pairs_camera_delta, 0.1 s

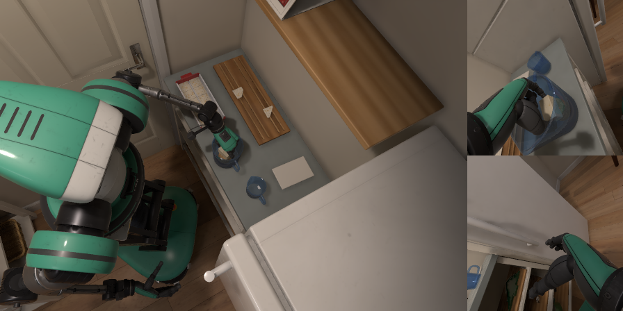R -255 477 1218, 73 -55 39, 56 82 10, 96, tips 15 -12 123, 21 106 124, 4 106 125, -13 107 122, -28 104 102. L -33 -19 1272, -1 31 95, -70 -68 21, 38, tips 15 -10 125, 15 -80 125, 6 -44 66, -10 -41 59, -22 -41 54. Base. Camera 2089, 7 -37 -93

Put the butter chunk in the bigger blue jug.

L: position x=+3 y=-11 z=-28 grip=+4 thumb thumb_x=+0 thumb_y=+2 thumb_z=+0 index index_x=+0 index_y=-4 index_z=+0 middle middle_x=+0 middle_y=+1 middle_z=+5 ring ring_x=+0 ring_y=+0 ring_z=+4 little little_x=+0 little_y=+0 little_z=+2 | base forward=+0 left=+0 turn_left=+0.0
